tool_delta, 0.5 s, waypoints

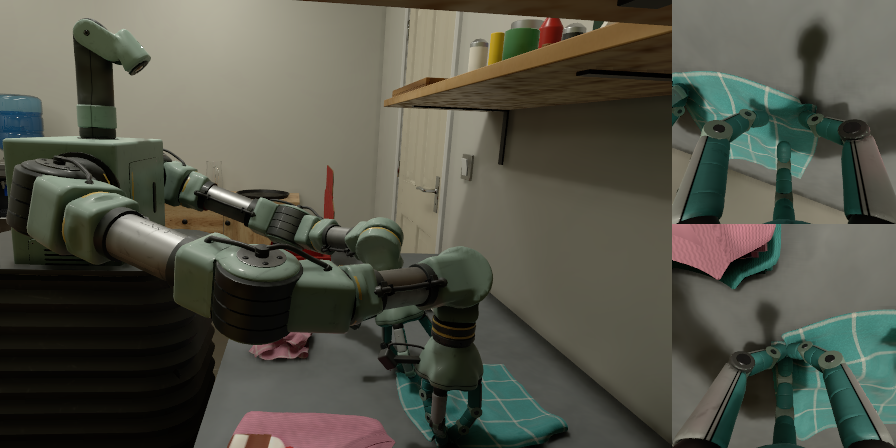R 176 428 598, 1 100 1, 50 -1 87, 1, tips 0 -5 147, 8 7 147, -8 7 146. L 162 417 767, 31 93 -22, -62 37 69, 40, tips 0 28 147, 24 -14 147, -24 -14 146. Base. Camera 443, 1 20 98, 100 -4 0

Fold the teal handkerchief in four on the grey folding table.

R499500501500500500509t500517490i480485485m519487486 L501500502500500501500t500500500i500500500m500500500 B500500500
